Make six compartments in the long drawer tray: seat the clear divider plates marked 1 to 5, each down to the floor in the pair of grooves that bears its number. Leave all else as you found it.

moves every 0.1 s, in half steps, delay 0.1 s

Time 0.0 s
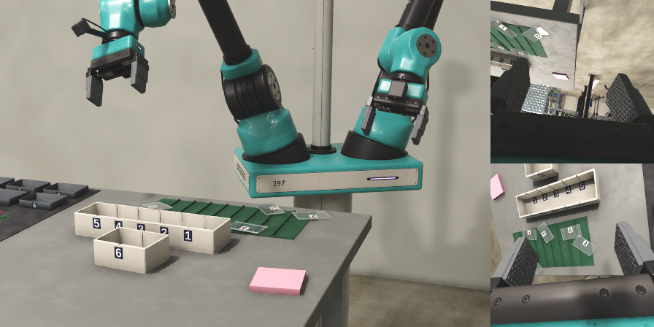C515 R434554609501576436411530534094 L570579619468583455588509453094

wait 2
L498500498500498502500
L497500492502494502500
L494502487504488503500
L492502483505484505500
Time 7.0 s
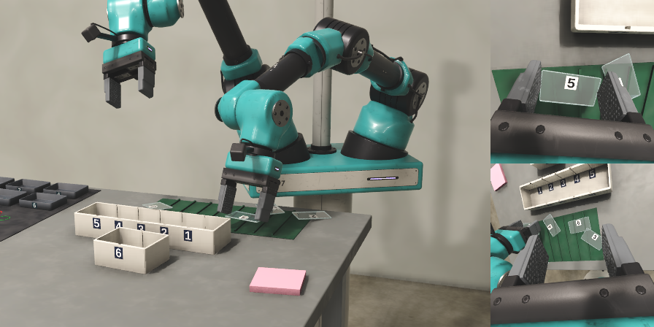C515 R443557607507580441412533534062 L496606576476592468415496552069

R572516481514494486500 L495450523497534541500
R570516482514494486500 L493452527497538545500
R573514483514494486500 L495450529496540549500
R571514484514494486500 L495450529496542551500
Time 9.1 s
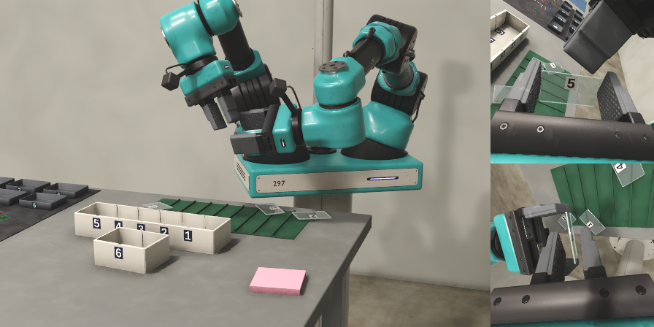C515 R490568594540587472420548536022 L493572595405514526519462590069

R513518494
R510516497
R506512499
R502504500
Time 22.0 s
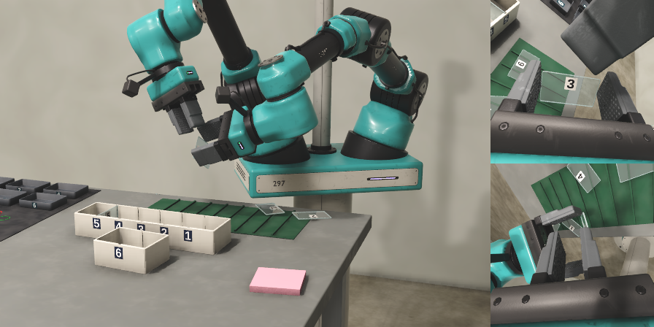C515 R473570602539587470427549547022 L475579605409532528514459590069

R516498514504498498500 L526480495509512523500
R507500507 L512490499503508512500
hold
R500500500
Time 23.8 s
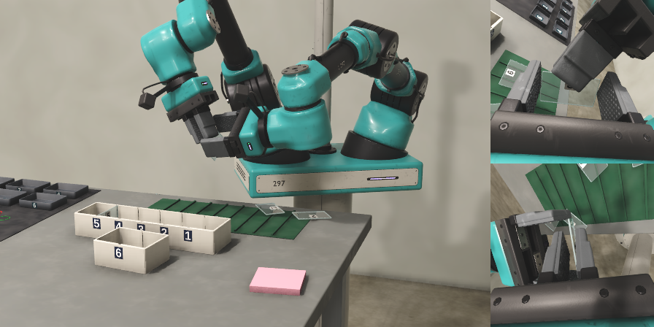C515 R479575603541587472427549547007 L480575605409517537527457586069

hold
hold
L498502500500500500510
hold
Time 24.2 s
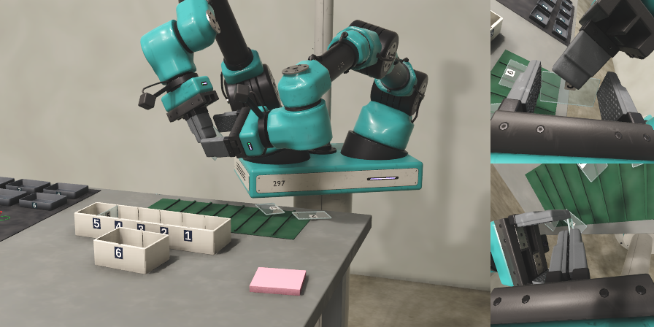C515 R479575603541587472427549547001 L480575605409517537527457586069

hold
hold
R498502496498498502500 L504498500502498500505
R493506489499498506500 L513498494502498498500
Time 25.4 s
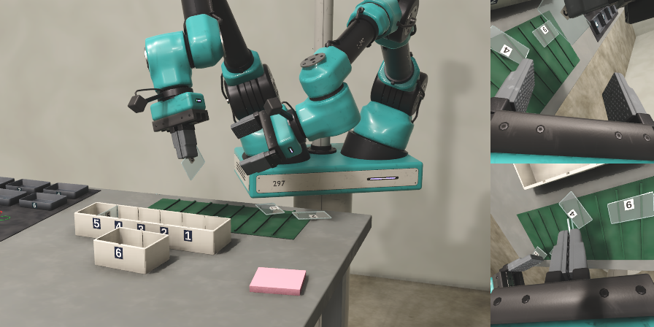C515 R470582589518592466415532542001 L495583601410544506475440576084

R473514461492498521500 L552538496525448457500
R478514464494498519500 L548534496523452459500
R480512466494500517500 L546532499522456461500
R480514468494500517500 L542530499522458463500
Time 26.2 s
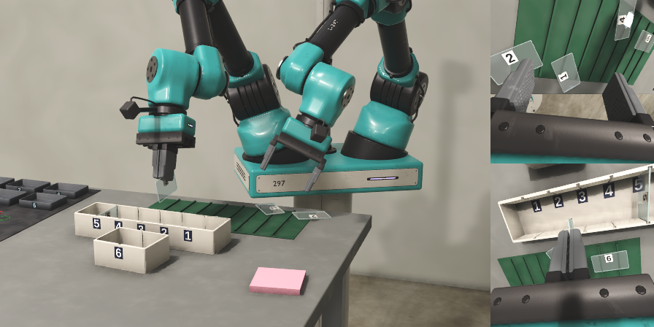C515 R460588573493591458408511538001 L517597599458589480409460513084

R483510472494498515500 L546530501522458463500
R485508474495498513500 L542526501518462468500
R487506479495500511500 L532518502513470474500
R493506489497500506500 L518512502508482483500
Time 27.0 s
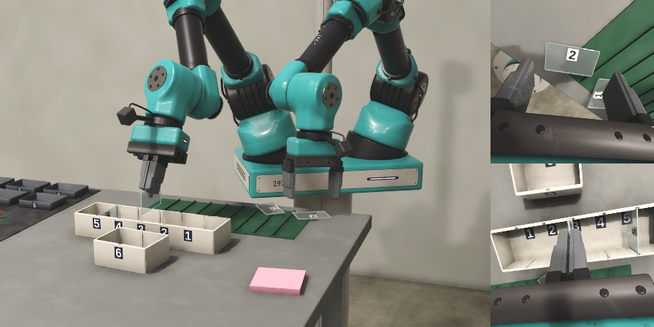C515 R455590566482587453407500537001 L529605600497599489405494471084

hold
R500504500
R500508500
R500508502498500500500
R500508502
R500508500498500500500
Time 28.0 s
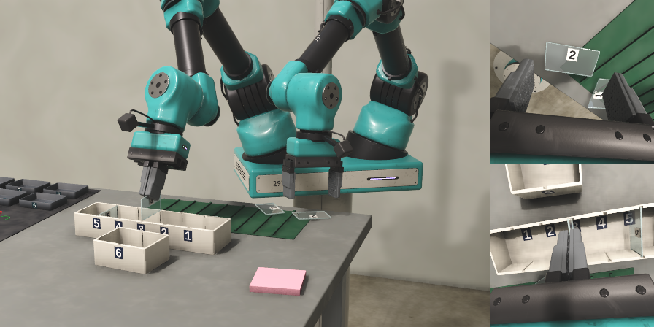C515 R455594566481586452407500537001 L529605600497599489405494471084

R500512500
R500512500
R500512500
R500512500
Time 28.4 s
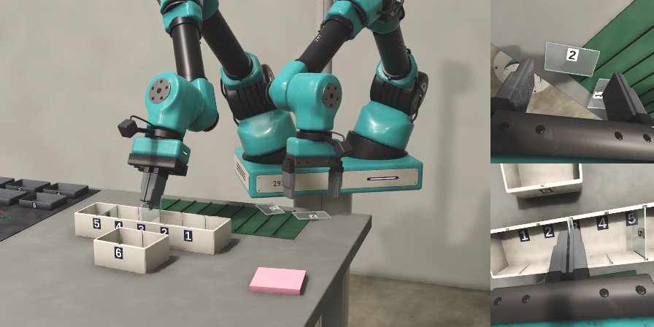C515 R455597566481586452407500537001 L529605600497599489405494471084

R500512500
R500510500
R500510500
R500510500
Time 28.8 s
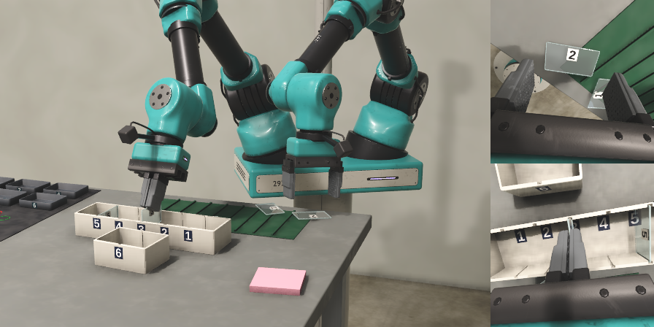C515 R455599566481586452407500537001 L529605600497599489405494471084

R500512500
R500512500
R500512500
R500512500
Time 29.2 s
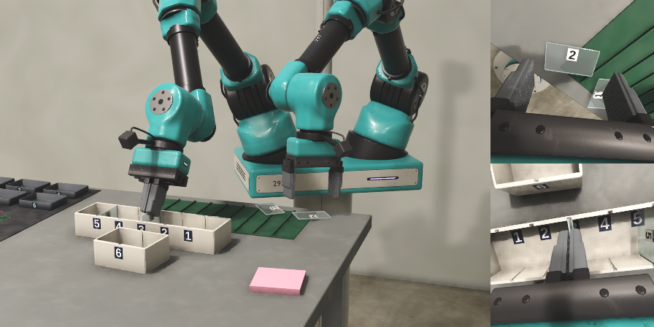C515 R455601566481586452407500537001 L529605600497599489405494471084

R500512500
R500508500
R500504500
hold
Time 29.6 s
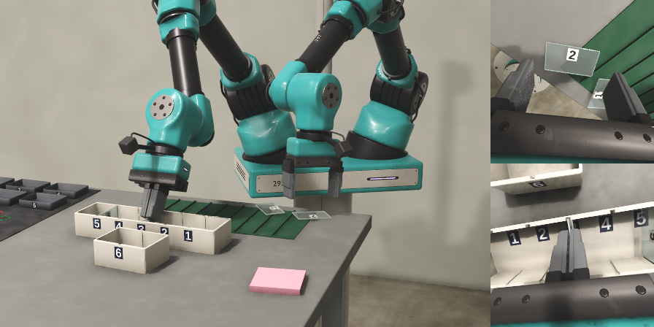C515 R455604566481586452407500537001 L529605600497599489405494471084

hold
R500502500500500500512
hold
hold
hold
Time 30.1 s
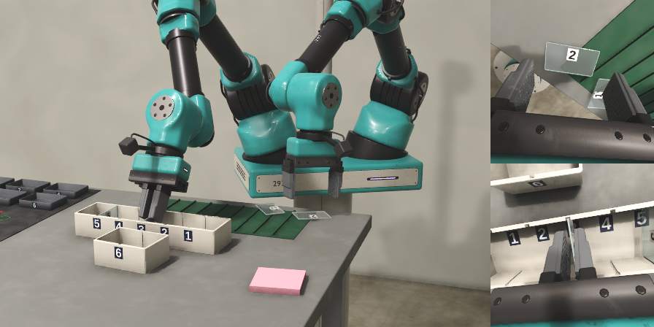C515 R455604566481586453407500537013 L529605600497599489405494471084

R500494500500500500509 L502504496
R500482500 L503512490
R500472498 L506520483
R500468500 L506526479
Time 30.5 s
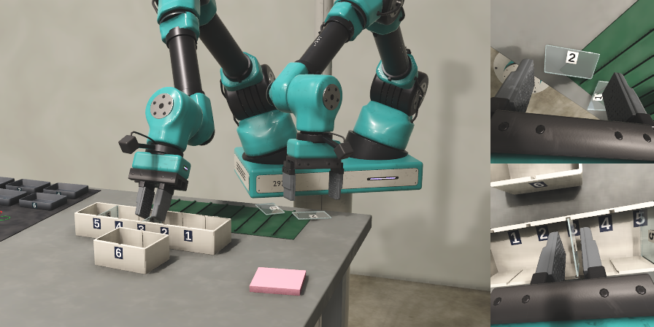C515 R455602566481586452407500537022 L530606599497599489405494471084

R500468500 L506528479
R500472500 L506528483
R500484500 L505520489
L500514496
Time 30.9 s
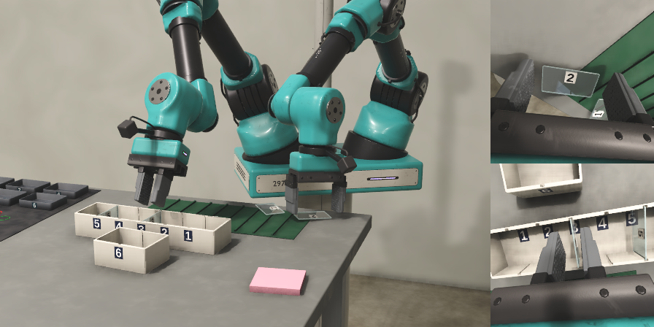C515 R455596566481586452407500537022 L531611594497599489405494471084

R500500500 L498508498
hold
hold
L500500500500502500480
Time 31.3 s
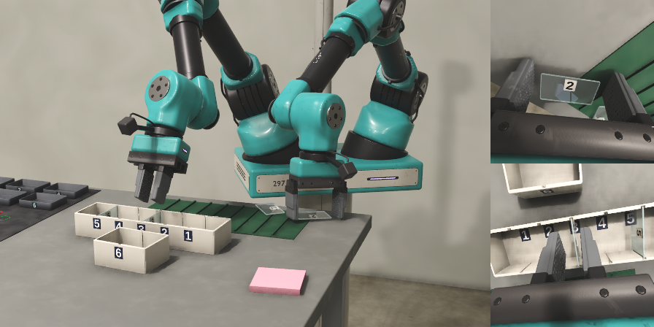C515 R455595566481586452407500537022 L531614594497599489405494471084

hold
hold
hold
hold
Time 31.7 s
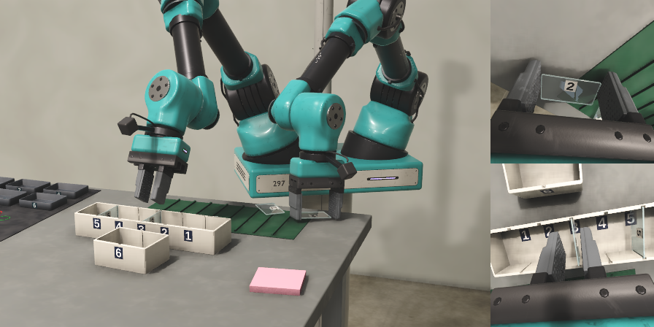C515 R455595566481586452407500537022 L531614594497599489404494472069

hold
L500500500500500500494
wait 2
R510496503502498498500 L500492500
R523494507503498494500 L500482498498500502500
R535488510503496490500 L498472496495508507500
R546486513505494487500 L491468493491518511500
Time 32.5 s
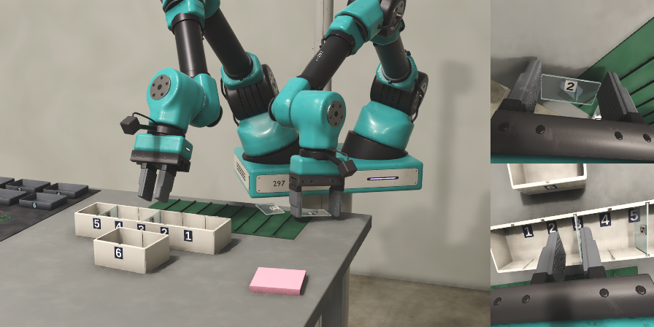C515 R458594566484587453407502536022 L531612594496599489404493472069

R552484516507494487500 L487466490484528518500
R556484517508494485500 L482464484477540525500
R554484516506494485500 L480470482475544529500
R550484514506494485500 L480476484475542529500
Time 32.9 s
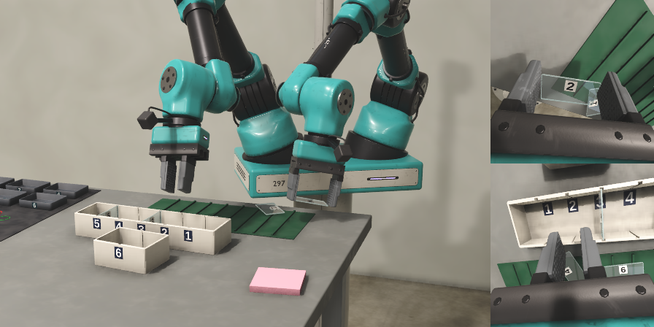C515 R468591569495590456406510532022 L528605591480596480402479494069

R548484514507494487500 L480478484475542529500
R550484514507492487500 L480476486475542527500
R550486514507492487500 L480478488477542527500
R550484514506494485500 L482478488477542527500
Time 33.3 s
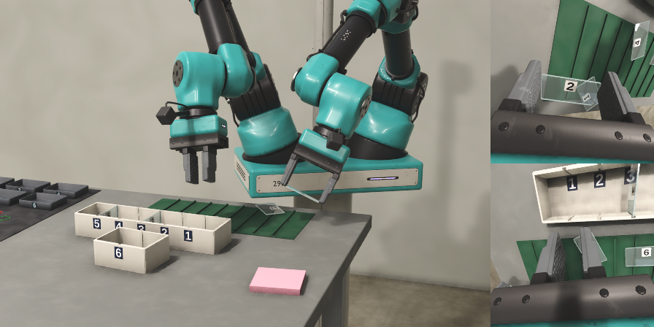C515 R479588573506591460406518528022 L523600588453585474413461529069

R550484516506494485500 L482478488477542527500
R550484516507494487500 L480474488477544527500
R554484516508494485500 L476472487474550531500
R558482517508492483500 L476470487470554536500
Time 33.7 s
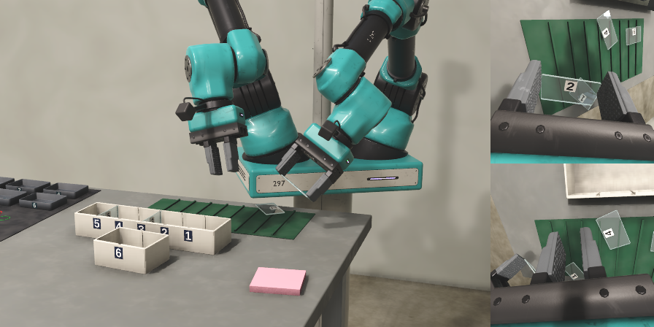C515 R491584576518592465407528525022 L519594585428567481440454565069

R560480517508492483500 L476468489468558538500
R560478517508492483500 L478468488469560540500
R552482516506494485500 L481474490472552536500
R540486513505494489500 L485480494477540527500
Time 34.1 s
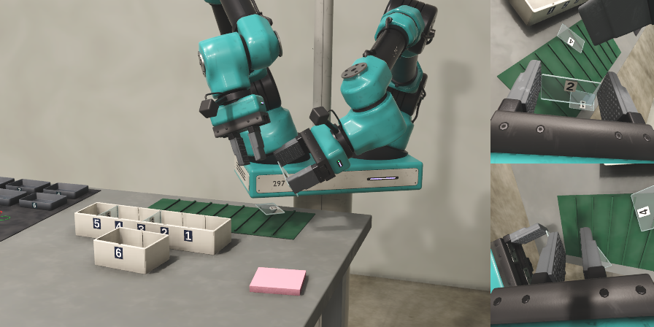C515 R503580579530591471410537522022 L514588583411545500480460589069

R527490509503496492500 L490486497486528518500
R517494504 L496494500493516511500
R506498501502500498500
L500500500
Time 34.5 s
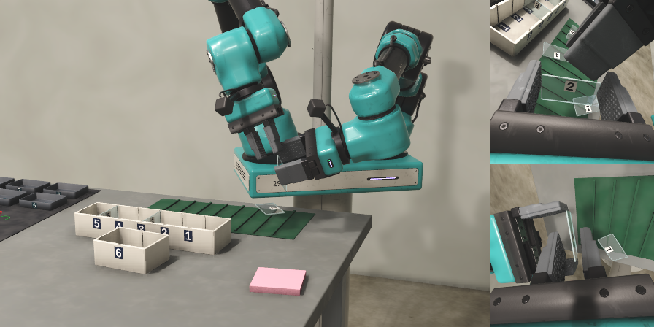C515 R509578581536589474411542520022 L512584582406532515505470595069

hold
hold
R504506500
R508514499498500502500
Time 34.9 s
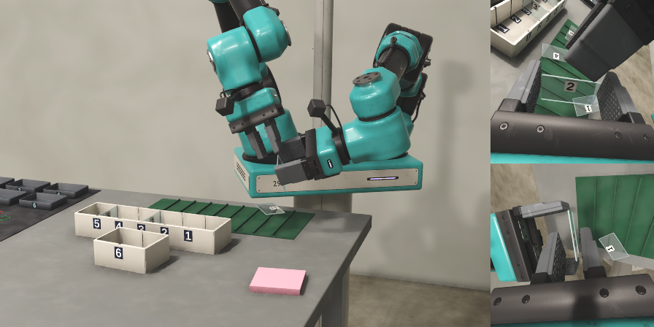C515 R510578581537589474412542520022 L512584582406531516506470595069

R512520497498500504500
R512522497
R510522497
R508518497
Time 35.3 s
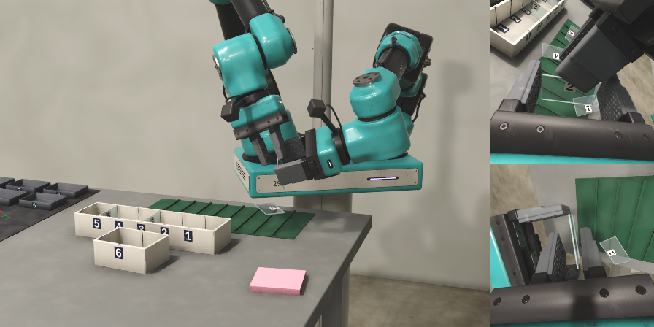C515 R512582581535590474411541520022 L512584582406532516506470595069

hold
hold
R500500500500500502478
hold
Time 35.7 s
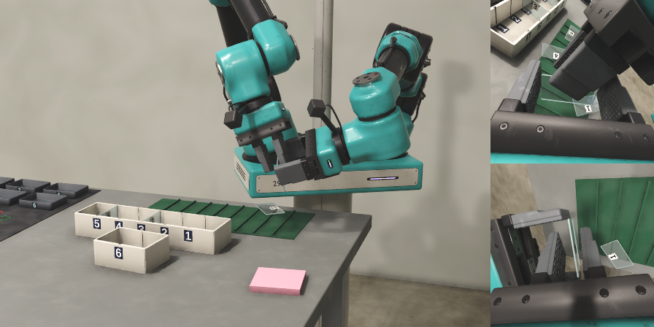C515 R513584580535590474411540520022 L512584582406532516506470595069

hold
hold
hold
hold
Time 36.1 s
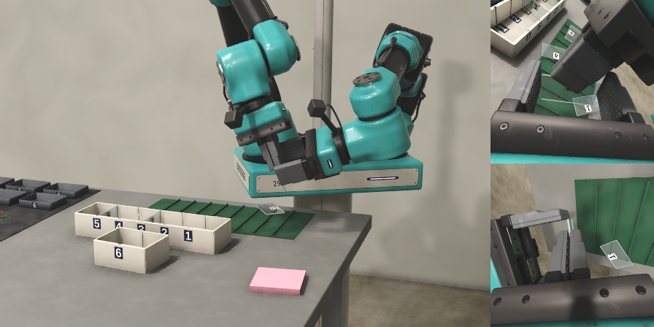C515 R513584580534590474411540520001 L512584582406532516506470595069

L500500500498500500510
hold
L500500500500500500500
hold
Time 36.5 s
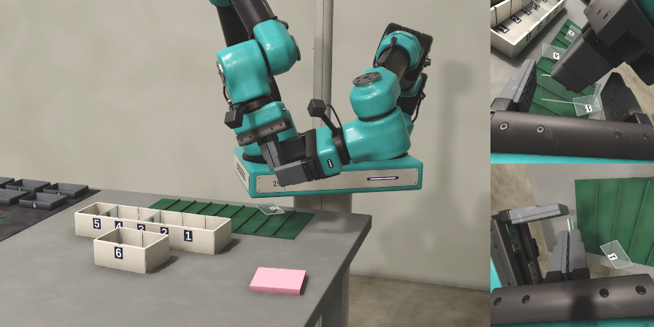C515 R513584580534590474411540520001 L512584582406531516506470595079

R498500498 L500500500500500500505
R485502494498502504500 L508500499502498500500
R470506487495504509500 L514500496508496497500
R453508479493506513500 L514500496519490494500
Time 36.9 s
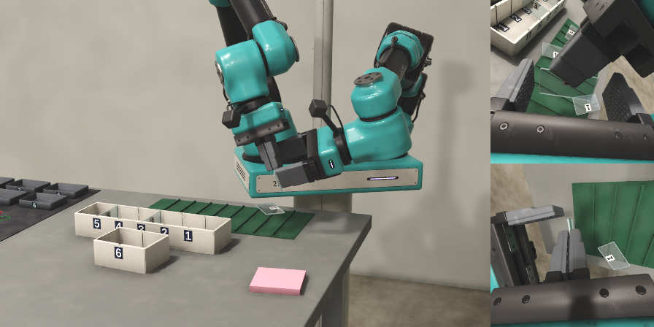C515 R510585579531591472410537521001 L514584582406532515504468595084

R436510473492508519500 L508504497533480488500
R426512469491510523500 L498512496550468480500
R422512467489512524500 L488516497564462476500
R417512466489512525500 L480518498571458473500
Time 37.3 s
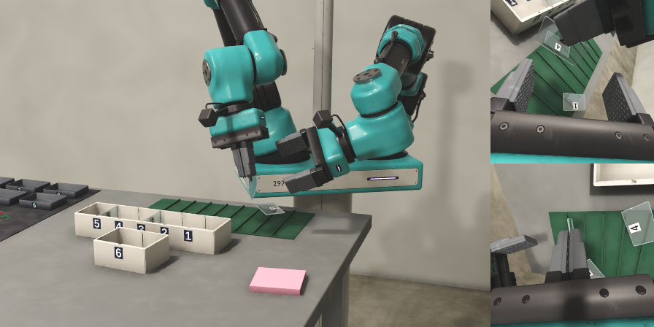C515 R497587574517592466407526525001 L514586581408539509484443581084

R422510467489512525500 L478518499573456473500
R424512467489512524500 L476518499573456473500
R426510469489510524500 L478518501571456473500
R428508470490510521500 L478518501565458474500
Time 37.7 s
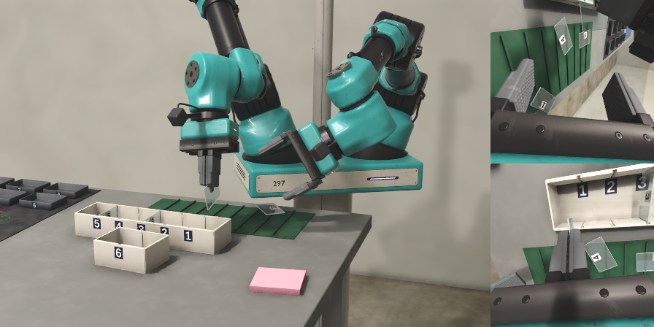C515 R480589567498591458406512531001 L509590581416554505450419530084

R434506474492510519500 L482514500560462477500
R451506480494508515500 L486512502546472482500
R466504486495504511500 L490508501531482488500
R483500492497502506500 L496504500517490494500
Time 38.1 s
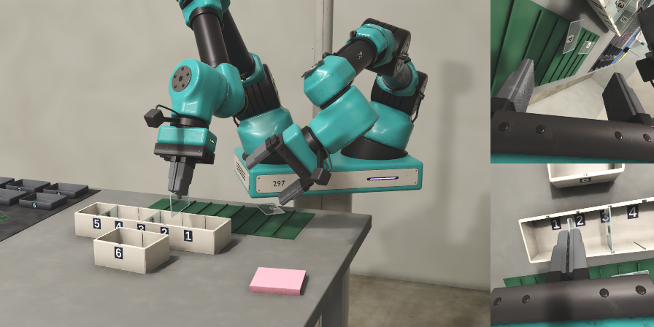C515 R468590562484588455407502537001 L505593582424564509435425484084

R492502497
hold
R500500500
hold
